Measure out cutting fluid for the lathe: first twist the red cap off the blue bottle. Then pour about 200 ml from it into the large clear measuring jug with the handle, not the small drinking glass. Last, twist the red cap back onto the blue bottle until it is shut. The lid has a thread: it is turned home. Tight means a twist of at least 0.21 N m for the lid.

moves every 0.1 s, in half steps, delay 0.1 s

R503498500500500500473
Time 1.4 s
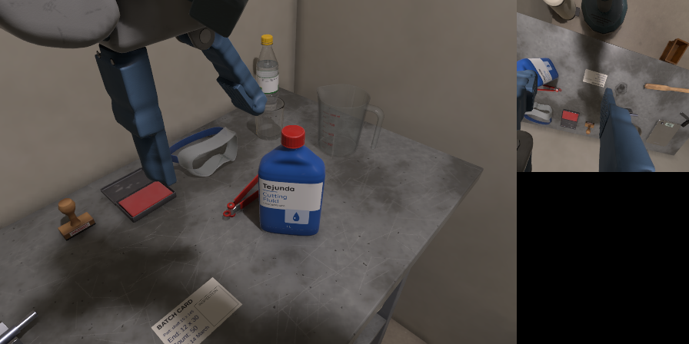C539 R476548308500600501431500428090e558460264

R508500509500502500500
R516502525500506500500
R528506549500528500500
R538508569500556500500
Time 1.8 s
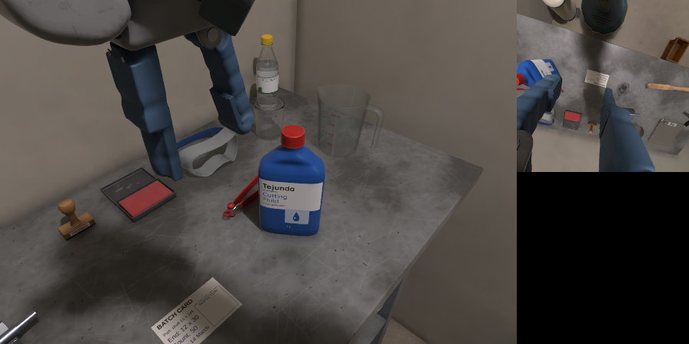C539 R479549313500600501425500433063e558460266

R542510577500580500500
R542508571500594500500
R538508566502602501500
R536508562502604501500
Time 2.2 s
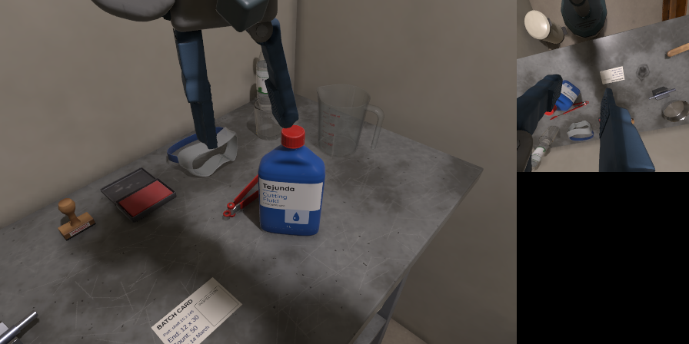C539 R486551328500600500401500490063e560461272

R536510562501602498500
R536510562501602498500
R536510562501602498500
R534510561500604500500
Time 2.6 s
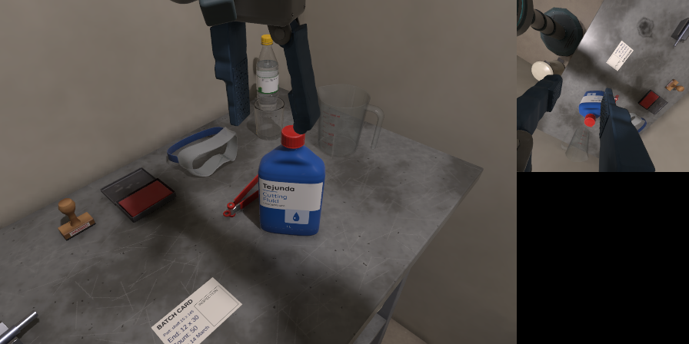C539 R493554341500600500419500558063e561463279

R534512561500604500500
R534514561501602498500
R534516561501602498500
R533518560501602498500
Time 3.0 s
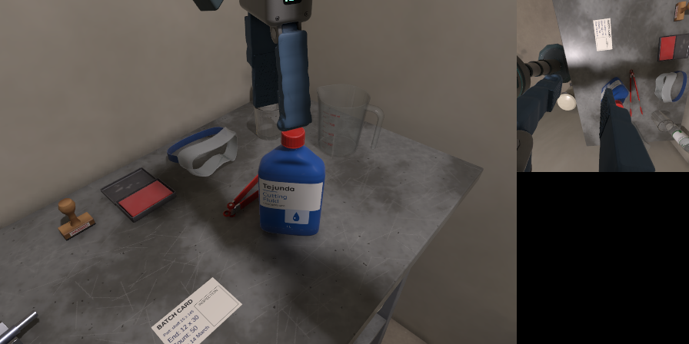C539 R500557353500600499478501598063e561467286

R534522561503604500500
R534526561501602498500
R538534563501592498500
R538546569501576498500
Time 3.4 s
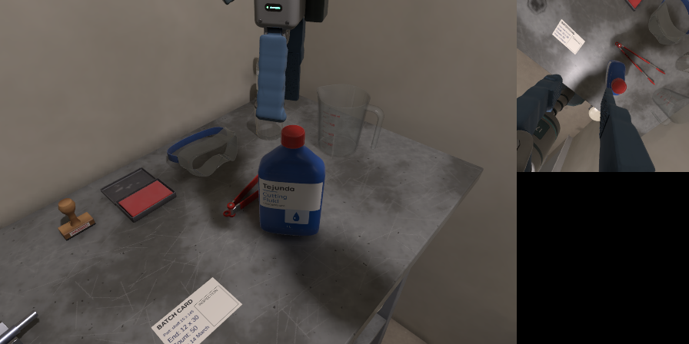C539 R506563367500600499546501589063e562472294

R534546561503550500500
R524536541
R513518520502504501500
R507508508
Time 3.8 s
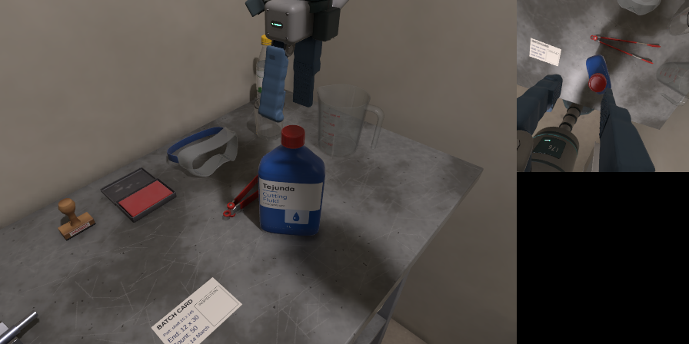C539 R512571376500600500565501576063e562477301

R503502502
R501502498501500498500
hold
R500498497
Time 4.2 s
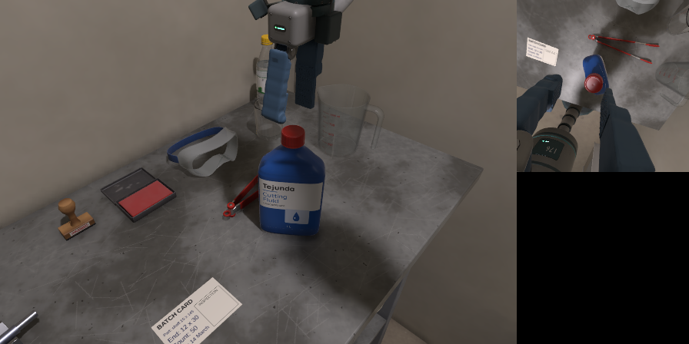C539 R512572377500600500565500576063e562477301

hold
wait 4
R502496494
R500494493
hold
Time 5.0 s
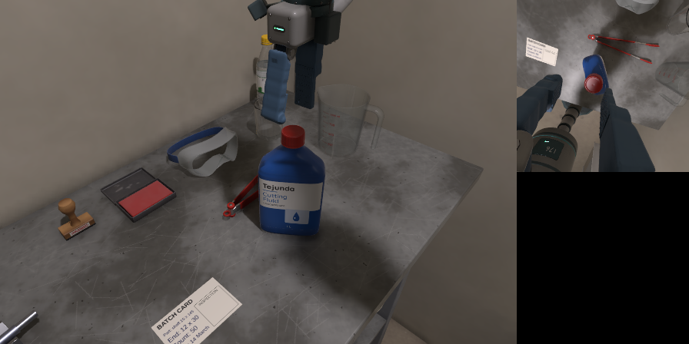C539 R512572377500600500565500576063e562477301

R501496496
hold
hold
R502510501
R502526504
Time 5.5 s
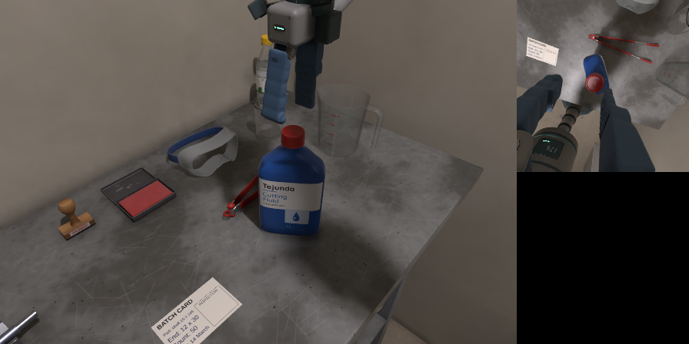C539 R512572377500600500565500576063e562477301

R502544504
R500550503
R500542497
R498532496
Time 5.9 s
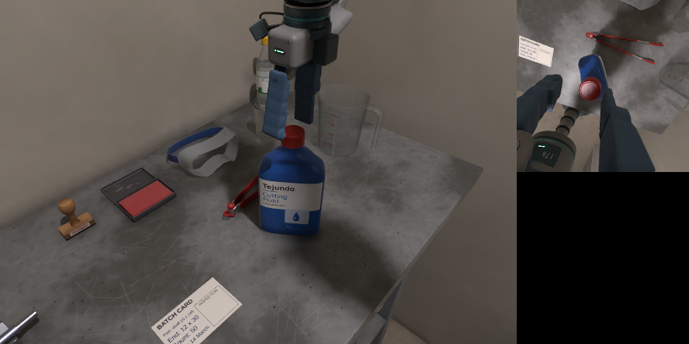C539 R512582378500600500565500576063e560481304

R498522493
R498520493
hold
hold
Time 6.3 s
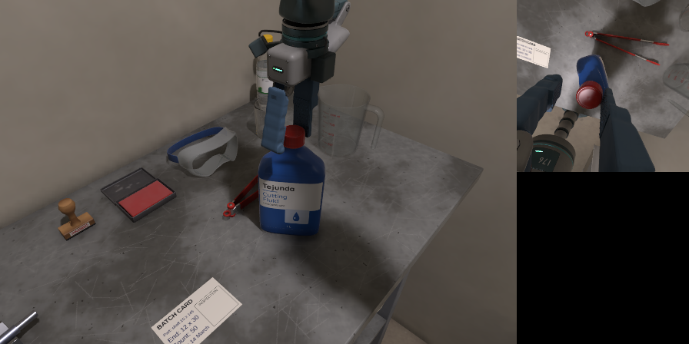C539 R512586377500600500565500576063e559482305

hold
hold
R500498497500500500460
R500498497500500500460
R501498496500500500460
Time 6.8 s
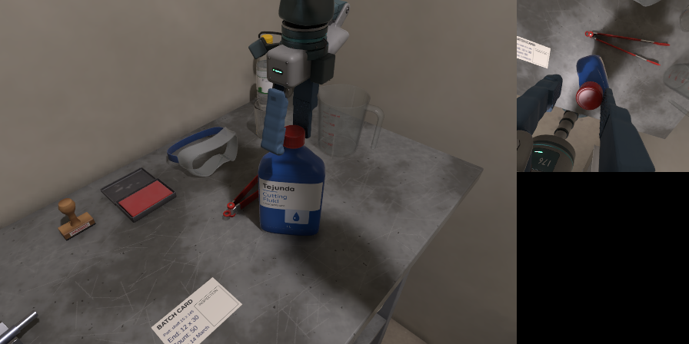C539 R511586378500600500565500576059e559482305

R502498497500500500460
R502498497500500500461
hold
hold
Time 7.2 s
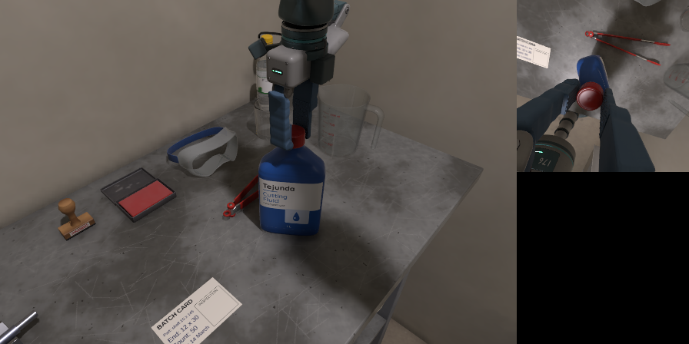C539 R511586377500600500565500576038e559482305

hold
R502508497
R502520494
R505526494
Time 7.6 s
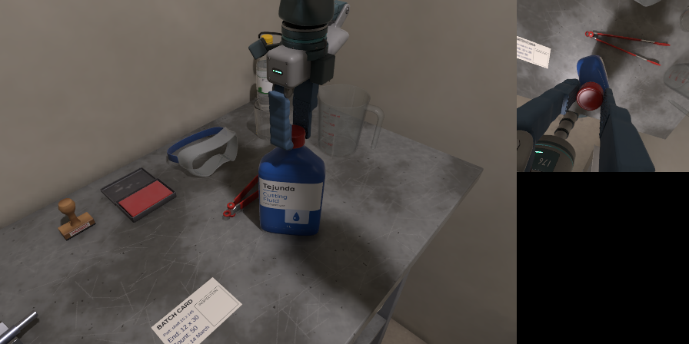C539 R511586377500600500565500576038e559482305

R505532494500500500500
R505534494
R505536494500492497500
R500536497500454497500
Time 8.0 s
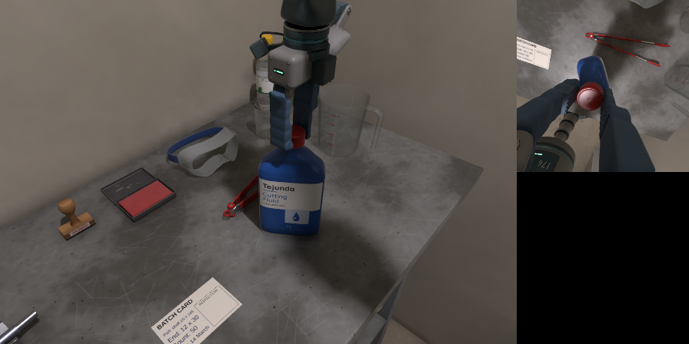C539 R511586377498600500564501577038e559483306

R493534500500416497500
R491528498501416498500
R495526496501442498500
R499526494501470498500
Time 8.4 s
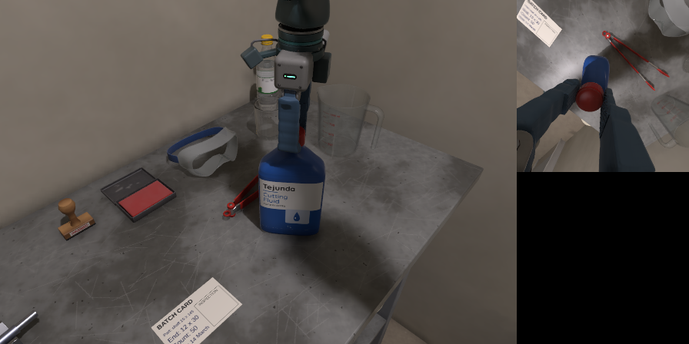C539 R509587378499600499521501598038e558485307

hold
hold
hold
R496524495501454498500
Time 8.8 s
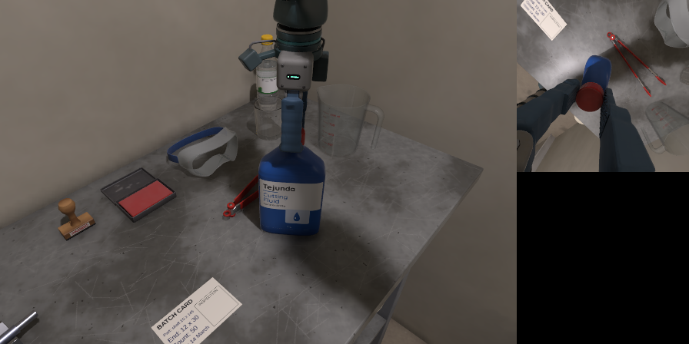C539 R509587378499600499517501599038e558485307

R489520494503410500500
R485516494503388500500
R487514490502390501500
R487512488502390501500
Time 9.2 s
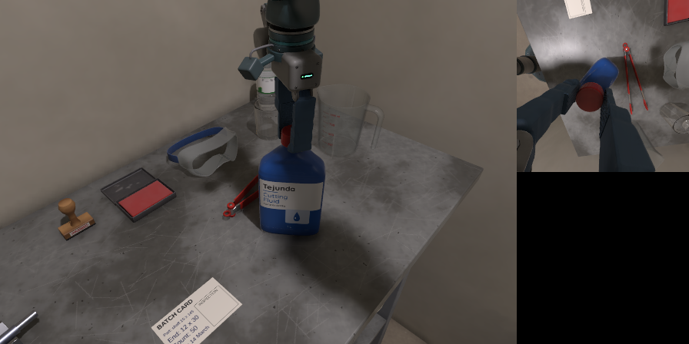C539 R506587378500600499452501588038e556486306

R489510484502390501500
R490510483500388503500
R494510481500388503500
R497510480500390503500
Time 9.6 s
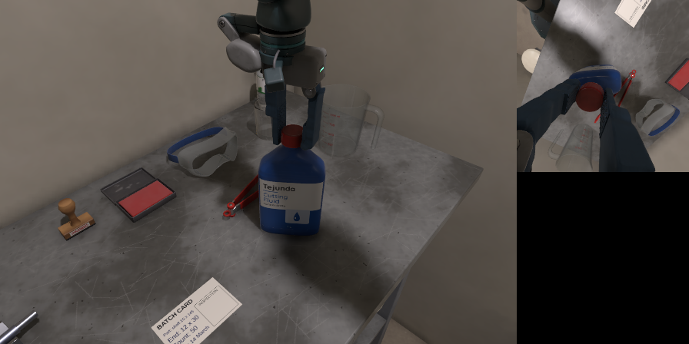C539 R504587375501600500404501529038e555485305

R501510478499390504500
R504510481499390504500
R507510480498388503500
R510510480498388503500
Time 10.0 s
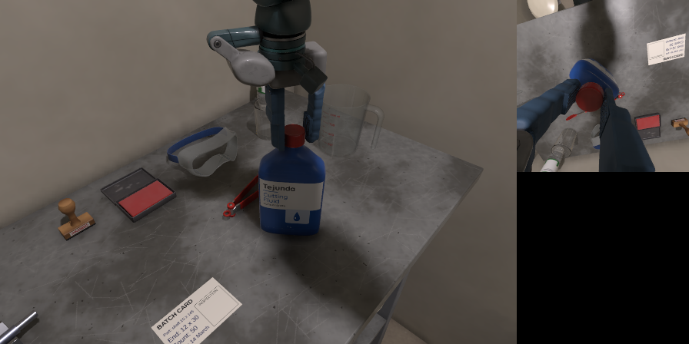C539 R504587372501600501411501455038e555482302

R513510482498390503500
R516510485498390503500
R517510488496390502500
R519510492496390502500
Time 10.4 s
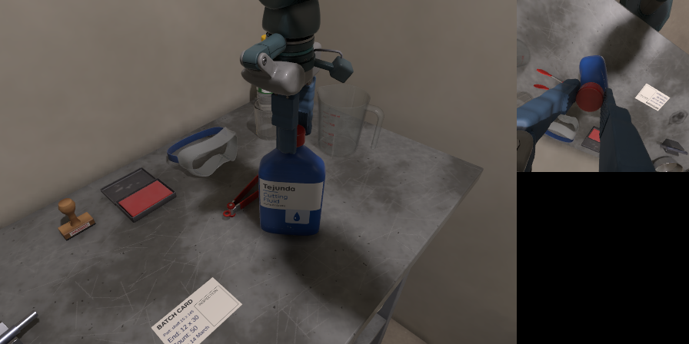C539 R507587369501600502467502406038e557479300

R519510494496390502500
R520510497496388499500
R518512499496388499500
R518512503496390499500
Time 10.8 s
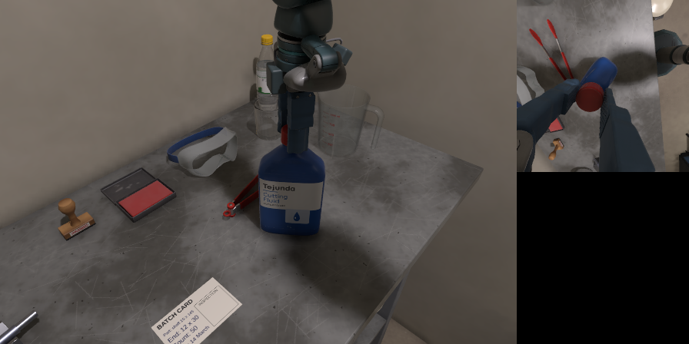C539 R510586369500600502541502409038e559478300

R516512505496392499500
R512512507497398498500
R510512507497408498500
R508512506497424498500
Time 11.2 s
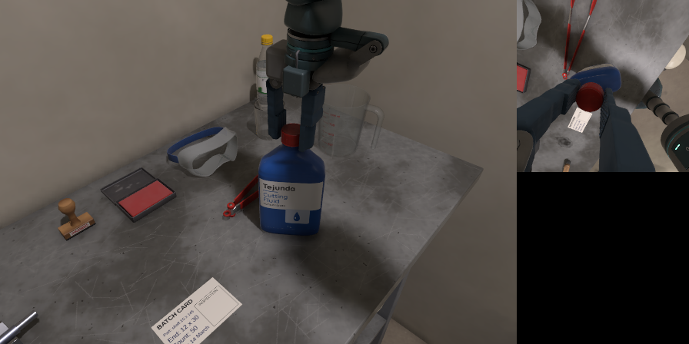C539 R513586372499600501590502457038e561478301

R505512504497438498500
R503512502498454499500
R502512501500468497500
R501512498498482496500
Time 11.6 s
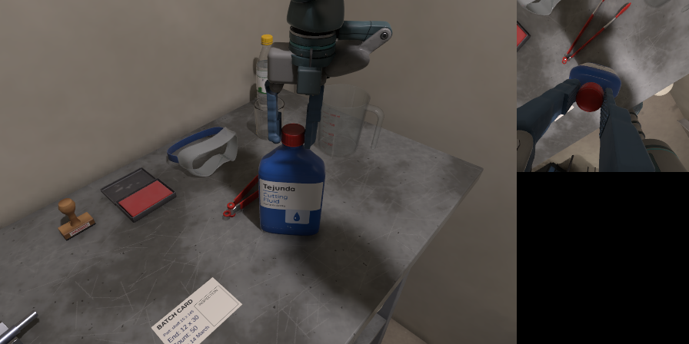C539 R513586373498600501599502490038e561479302

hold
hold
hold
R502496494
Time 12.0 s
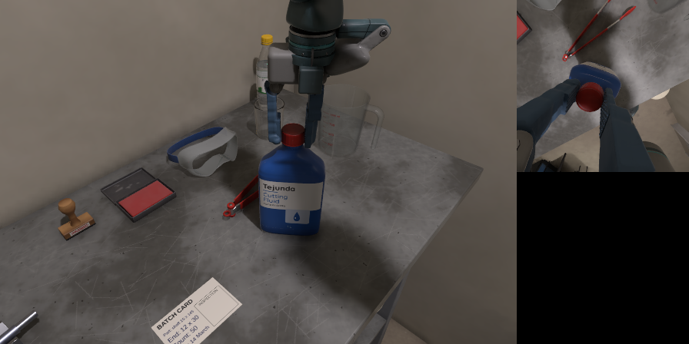C539 R513586373499600501600501493038e561479303

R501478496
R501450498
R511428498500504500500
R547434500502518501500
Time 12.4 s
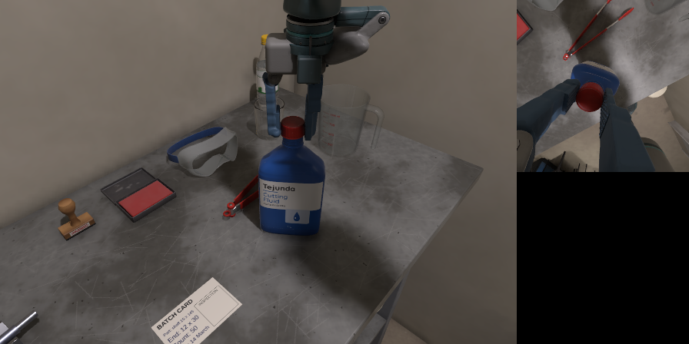C539 R514579374500600500600500492038e562476300

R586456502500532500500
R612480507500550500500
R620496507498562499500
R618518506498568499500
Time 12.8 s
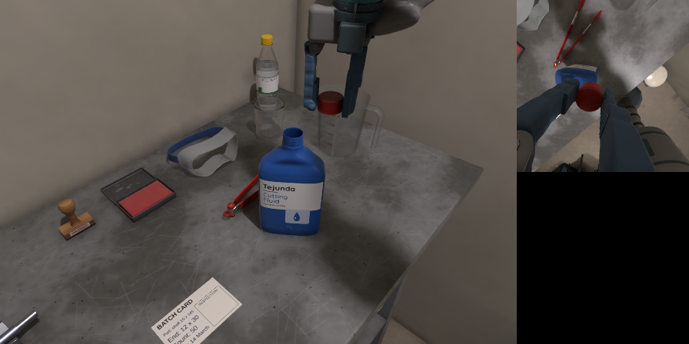C539 R534573375499600500592501461039e573469298

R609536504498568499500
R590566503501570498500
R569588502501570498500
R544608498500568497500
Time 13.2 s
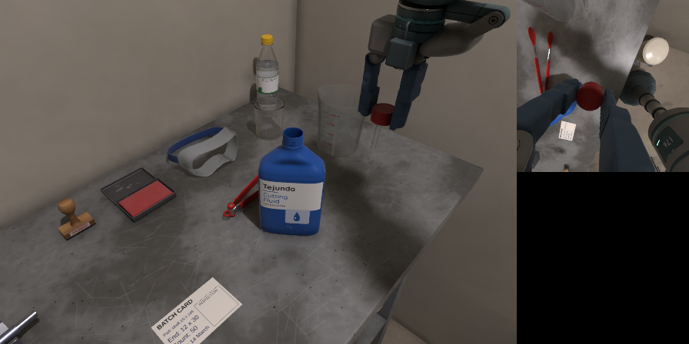C539 R553586376499600500563500422039e580470301

R524614498500568497500
R512618497501568498500
R509618494503566500500
R508618493503556500500
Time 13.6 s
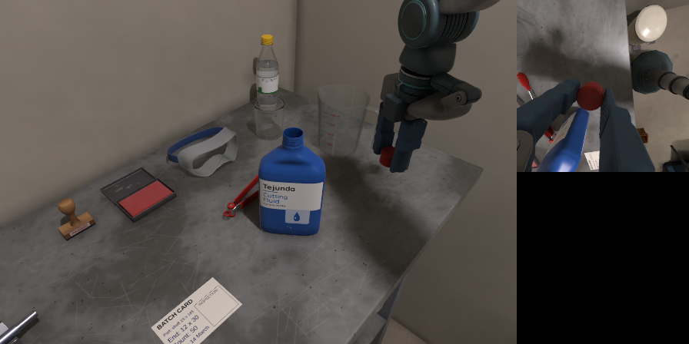C539 R556610376500600499520499402038e578479312

R506614495501544498500
R504602498500526500500
R502586497502510501500
R502560497
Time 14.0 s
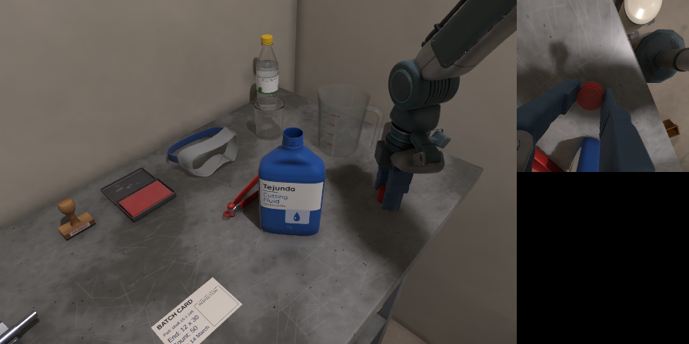C539 R557632376500600499499499400038e576492321

R501536496
R500514497
hold
hold
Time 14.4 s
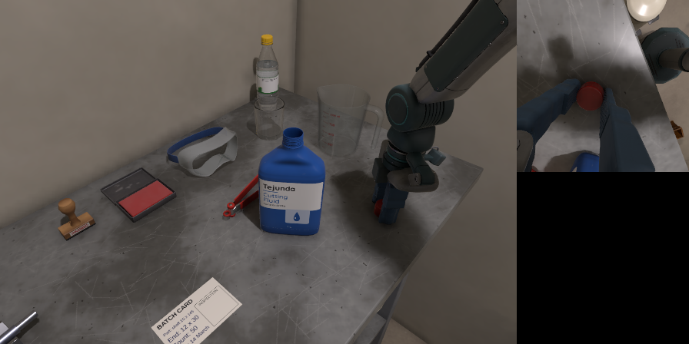C539 R557637376500600500500500400038e575495323

hold
R500498497500500500514
hold
hold
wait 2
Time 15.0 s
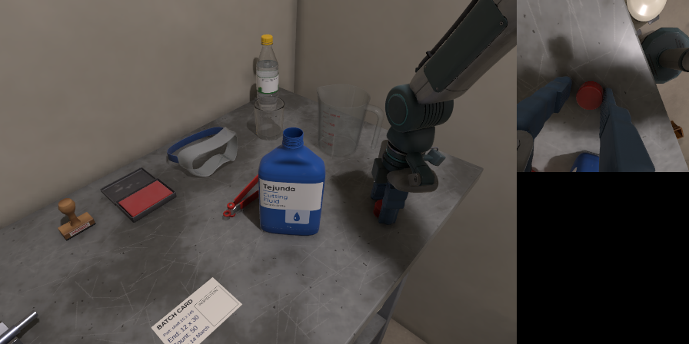C539 R557637376500600500500500400052e575495323

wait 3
R500482493500500500538
R500464490
R494436488500500503500
R488420489501502508500
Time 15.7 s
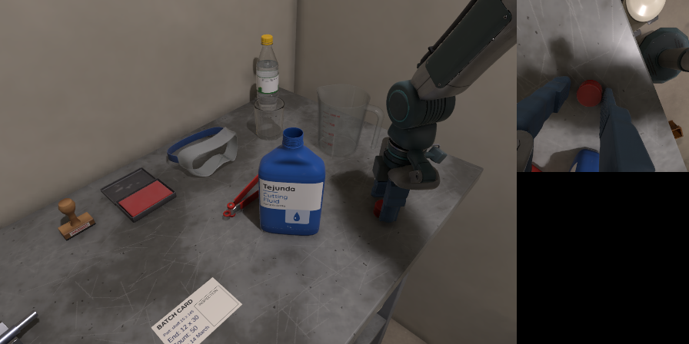C539 R557633375499600500500500400066e576491320

R480412487501504526500
R474416485502504541500
R466424482503504550500
R455434476503504552500
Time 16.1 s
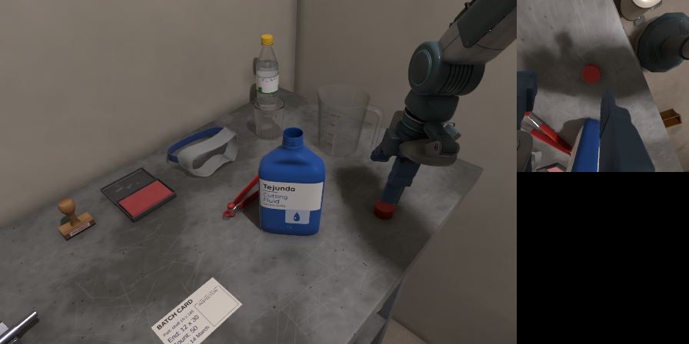C539 R553616373480598501498501400090e583479312

R443442470501506556500
R436446465502506557500
R435450464502506554500
R438456463503504550500
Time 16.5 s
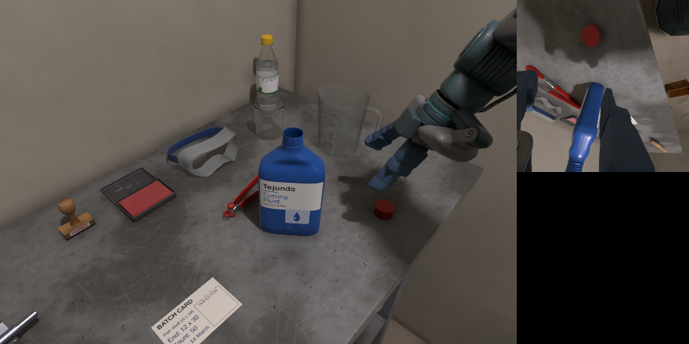C539 R541605367446584504494501400090e588474309

R449468472501502536500
R464480478500502520500
R478488486
R488492489
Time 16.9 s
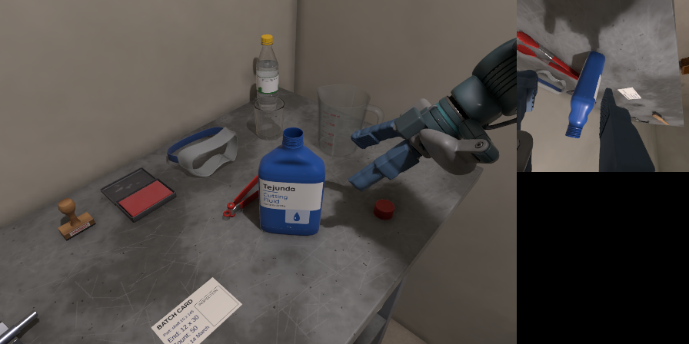C539 R532600362431572506492500400090e588473308

hold
hold
R500498497
hold
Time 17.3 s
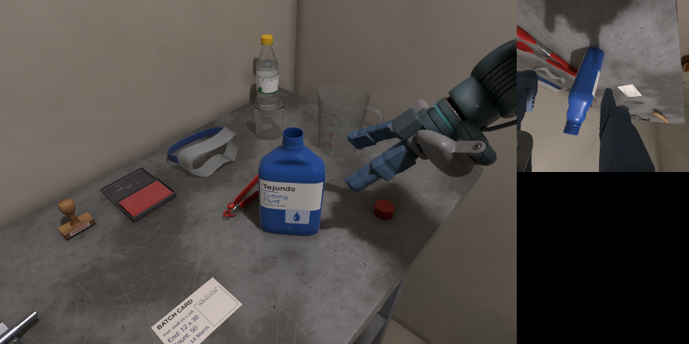C539 R531599361430571506492500400090e588473308

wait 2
R487504498
R471510498500498500500
R450518500
R436520502502498501500
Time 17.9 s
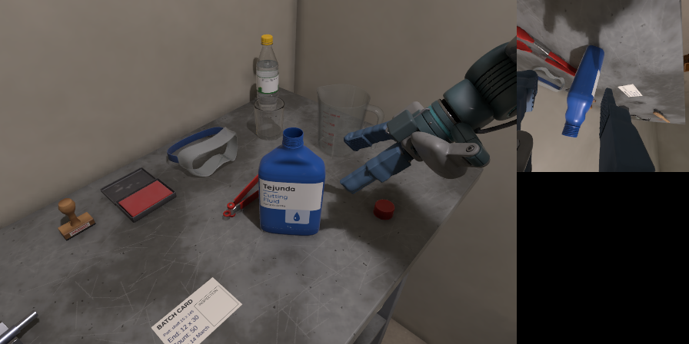C539 R528601361430571505492500400090e584475309

R428524503
R425522506
R434518508500500500500
R444510511
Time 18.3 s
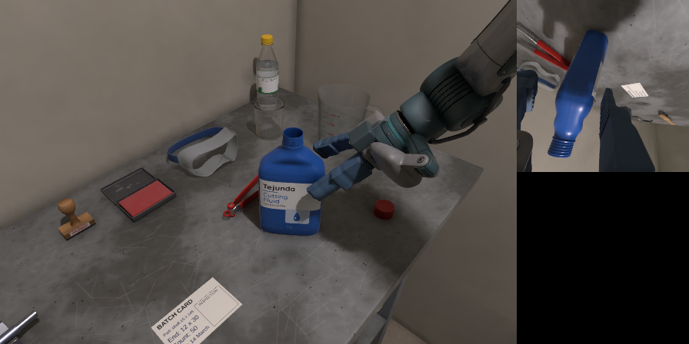C539 R513606363430571505493500400090e575481312

R462506511
R473502510
R486500505
hold
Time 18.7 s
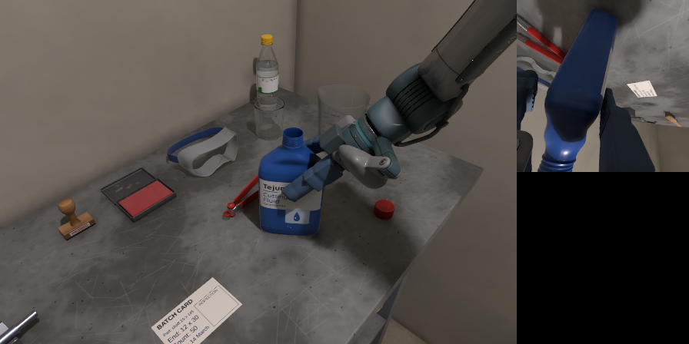C539 R505608366430571504493500400090e572484313

hold
hold
R500498497500500500460
R500498497500500500460
